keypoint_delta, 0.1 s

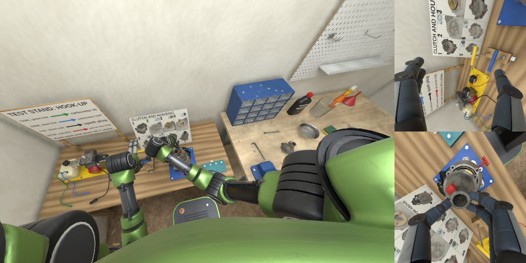R -138 775 335, 14 99 3, -38 9 -92, 25, tips 0 -23 145, 12 22 146, -12 17 145. L -327 687 285, -21 64 74, 18 76 -62, 126, tips 0 75 145, 12 -74 147, -12 -74 147. Base. Head -12 58. Camera 1834, 0 85 53, 100 0 0

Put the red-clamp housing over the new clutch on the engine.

R500503500493500486505498514t500511497i500486495m500496498 L500500500500500501500500500 B500500500
